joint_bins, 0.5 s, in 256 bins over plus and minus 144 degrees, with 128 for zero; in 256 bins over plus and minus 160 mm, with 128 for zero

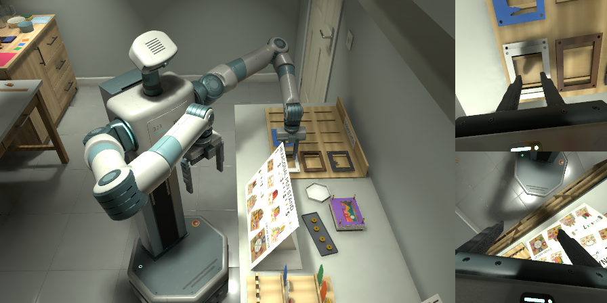R joints 113 22 -82 132 -64 88 -70, 358 -45 337, 0 0 -100, 0 100 0, 128. L joints 47 95 -73 133 74 -69 -3, 329 490 58, 0 0 -100, 70 71 1, 43. Torso joints 739. Base. Camera 1036 -586 1227, -54 52 -67, 71 71 -3

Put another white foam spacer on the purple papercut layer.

128 128 128 128 128 128 128 255 128 128 128 128 128 128 128 86 128 128 128 128
